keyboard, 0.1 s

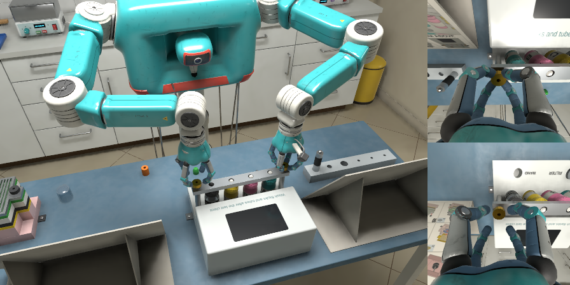R -61 654 627, 0 100 1, 86 1 -51, 44, tips 0 -28 123, 28 0 123, 0 29 123, -29 0 123. L 188 681 689, -1 100 -2, -51 -2 -86, 17, tips 0 15 120, 16 0 120, 0 -15 120, -15 0 120. Base. Camera 838, -1 65 76, 100 2 0

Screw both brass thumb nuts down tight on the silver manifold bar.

R> f7 L> x15
